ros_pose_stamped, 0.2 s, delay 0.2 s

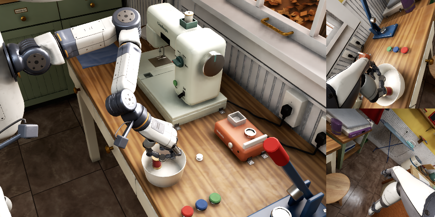R 530 34 240, 0 0 -100, 100 0 0, 96, tips 15 -12 123, 21 106 124, 4 106 125, -13 107 122, -28 104 102. L 344 427 80, -10 6 -99, -57 -82 1, 6, tips 18 -31 107, 18 -61 108, 6 -44 65, -10 -42 58, -22 -41 53. Camera 910 130 799, -68 36 -64, 47 88 0
right_pose: {position: {x: 0.5302, y: 0.0337, z: 0.2398}, orientation: {x: -0.707, y: -0.707, z: 0.000, w: 0.000}}
right_gripper: {position: 0.0960}
right_thumb: {thumb_x: 0.0149, thumb_y: -0.0120, thumb_z: 0.1231}
right_index: {index_x: 0.0211, index_y: 0.1056, index_z: 0.1242}
right_middle: {middle_x: 0.0039, middle_y: 0.1063, middle_z: 0.1253}
right_ring: {ring_x: -0.0126, ring_y: 0.1067, ring_z: 0.1216}
right_little: {little_x: -0.0282, little_y: 0.1043, little_z: 0.1022}
left_pose: {position: {x: 0.3442, y: 0.4272, z: 0.0799}, orientation: {x: -0.952, y: 0.301, z: 0.056, w: 0.015}}
left_gripper: {position: 0.0063}
left_thumb: {thumb_x: 0.0179, thumb_y: -0.0314, thumb_z: 0.1066}
left_index: {index_x: 0.0178, index_y: -0.0611, index_z: 0.1085}
left_middle: {middle_x: 0.0060, middle_y: -0.0442, middle_z: 0.0649}
left_ring: {ring_x: -0.0104, ring_y: -0.0416, ring_z: 0.0578}
left_little: {little_x: -0.0216, little_y: -0.0408, little_z: 0.0526}

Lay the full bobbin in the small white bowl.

left_pose: {position: {x: 0.3409, y: 0.4300, z: 0.0515}, orientation: {x: -0.952, y: 0.301, z: 0.055, w: 0.015}}
left_gripper: {position: 0.0000}
left_thumb: {thumb_x: 0.0185, thumb_y: -0.0343, thumb_z: 0.1048}
left_index: {index_x: 0.0190, index_y: -0.0570, index_z: 0.1065}
left_middle: {middle_x: 0.0060, middle_y: -0.0442, middle_z: 0.0648}
left_ring: {ring_x: -0.0105, ring_y: -0.0418, ring_z: 0.0576}
left_little: {little_x: -0.0213, little_y: -0.0408, little_z: 0.0524}
